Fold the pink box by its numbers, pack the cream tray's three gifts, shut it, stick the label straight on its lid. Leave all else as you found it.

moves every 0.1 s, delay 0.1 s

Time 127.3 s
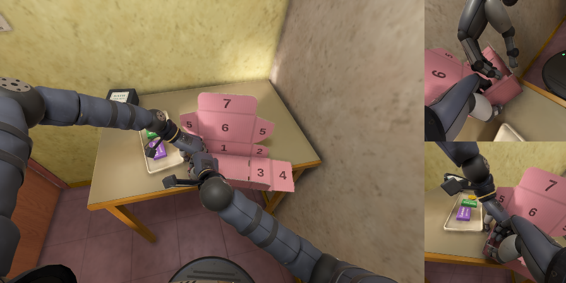C553 R485641326466592521505480598021t515529624i522564624m504565625r487565621l473567609e566632255 L485657344508600499402508518018t515468623i521435625m504435624r487437622l472436609e412560314 E503552

R500516500 Lm500501500
hold
R501516500496500497500i498501502
hold
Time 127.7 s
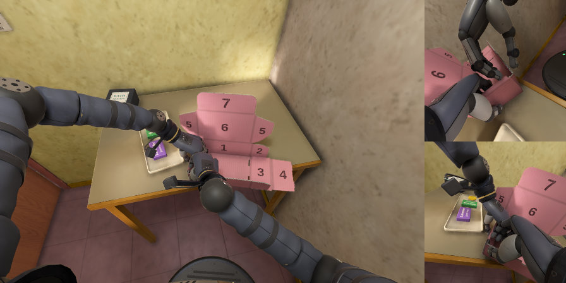C553 R485641326465591521505479598021t515529624i522565625m504565625r487565621l473567609e566633255 L485657344508600499402508518018t515469623i521435625m504435624r487437622l472436609e412560314 E503552

Lt500495499i500506498m500502499
R501518501 Lt501484495i499512496m500505498r501503499
R501519501 Lt503473488i499518493m500508496r501504499
R502520500 Lt503473488i499518493
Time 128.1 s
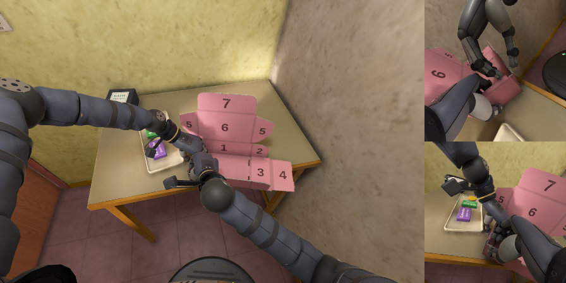C553 R485641326465591521505479598020t515529624i521564625m504565625r487565621l473567609e566633255 L485657344508600499402508518015t515466623i521437624m504436623r488438621l472436609e412560314 E503552

Lt503473489i500519493m501509497r500504499l500502500
R502521500 Lt503475489
Ri498502501 Li500519493r500504499l500502500
Lt503474489
